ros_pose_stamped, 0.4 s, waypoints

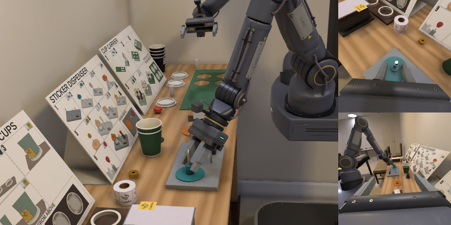R 450 -115 1074, -2 99 -15, 100 2 -3, 110. L 411 480 849, 49 41 -76, 64 -77 0, 39. Base. Camera 237 1505 1444, 19 -90 -39, -98 -18 -7
right_pose: {position: {x: 0.4496, y: -0.1150, z: 1.0744}, orientation: {x: -0.539, y: -0.535, z: -0.447, w: 0.473}}
right_gripper: {position: 0.1100}
left_pose: {position: {x: 0.4109, y: 0.4802, z: 0.8488}, orientation: {x: -0.883, y: -0.320, z: -0.322, w: 0.118}}
left_gripper: {position: 0.0386}
base: {forward: 0.0000, left: 0.0000, turn_left: 0.000}

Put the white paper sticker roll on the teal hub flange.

right_pose: {position: {x: 0.4492, y: -0.1151, z: 1.0745}, orientation: {x: -0.539, y: -0.535, z: -0.448, w: 0.473}}
left_pose: {position: {x: 0.4062, y: 0.4755, z: 0.8743}, orientation: {x: -0.878, y: -0.335, z: -0.320, w: 0.124}}
left_gripper: {position: 0.0436}
